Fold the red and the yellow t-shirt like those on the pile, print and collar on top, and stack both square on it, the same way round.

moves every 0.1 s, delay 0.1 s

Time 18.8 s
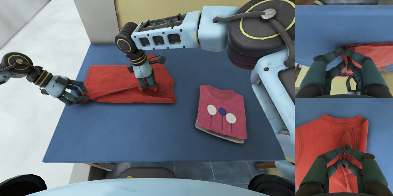C556 R501606341530595500500500400000t518494631i519510631m481506632r481490631e547529301 L430611325559580500501500600000t518507631i519491631m481499630r481515630e374547255 E500556

R501513505500500497500 L501502501500500495500
R501512504 L501503501500500496500m500534470
R501508503501500498500
L501502500
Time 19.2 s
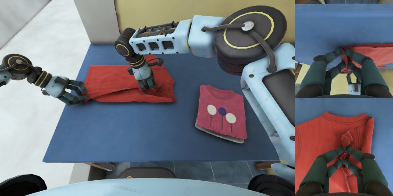C556 R501611343533594499499500400000t518494631i519510631m481506632r481490631e543534302 L430611326564577499501500600000t518507631i519491631m481499630r481515630e374548256 E500556

hold
hold
R501496497500500501500 L501500498500499502500
R501492495500500503500 L501498497500499504500
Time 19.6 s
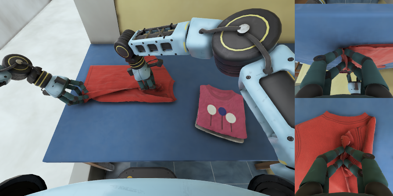C556 R501611343534594500500500400000t518494631i519510631m481506632r481490631e543534302 L430611326564577499501500600000t518507631i519491631m481499630r481515630e374548256 E500556

R502489492500500504500 L501496496500500506500
R502487490499500505500e513486499 L501494494499501508500
R502486489499500505500 L502492494499501509500
R502485489498500506500 L502491493498500510500
